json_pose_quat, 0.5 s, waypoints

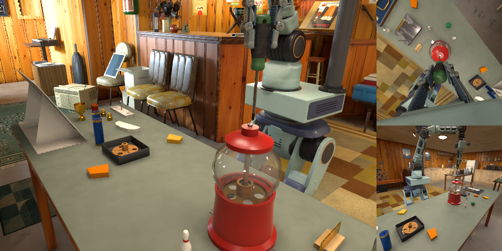R 454 283 454, 0 0 -100, 90 -43 0, 30. Base. Camera 864 665 486, -51 -78 -36, -84 55 0
{"arm": {"position": [0.454, 0.283, 0.454], "rotation": [0.002, 0.847, 0.532, 0.001], "gripper": 0.030}, "base": [0.000, 0.000, 0.000]}

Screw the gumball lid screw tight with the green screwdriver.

{"arm": {"position": [0.448, 0.282, 0.454], "rotation": [0.003, 0.431, 0.902, -0.002], "gripper": 0.000}}
